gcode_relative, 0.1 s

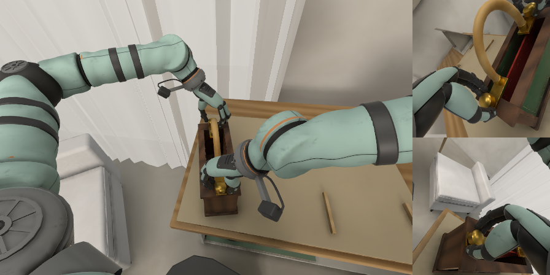R 309 116 165, 0 0 -100, -5 100 0, 30, tips 12 18 104, 20 60 105, 6 61 105. L 488 219 165, 0 0 -100, -9 100 0, 31, tips 13 -18 104, 20 -61 105, 6 -61 105. Base. Head 27 42. Camera 145 40 545, 56 34 -76, 45 -89 -7

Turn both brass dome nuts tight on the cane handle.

T1 G91 G1 X0.0 Y0.0 Z0.0 A0.0 B0.0 C0.0 S30.5
T2 G91 G1 X-0.6 Y-0.1 Z-0.1 A0.1 B0.2 C10.8 S30.2
